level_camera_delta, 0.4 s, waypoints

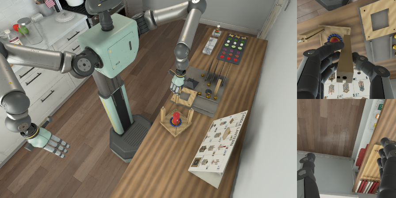R -497 765 321, 0 100 0, 97 -1 -24, 126, tips 0 -75 145, 23 74 147, 0 74 147, -23 74 147. L 143 918 757, -1 100 -2, 77 2 64, 18, tips 0 17 144, 23 -14 146, 0 -18 146, -23 -13 145. Base. Camera 1188, -5 80 60, 100 6 0

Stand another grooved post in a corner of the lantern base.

R500500500m500500500r500500500 L500576500500500500485t500495498i500500500m500507497r500500500 B500500500
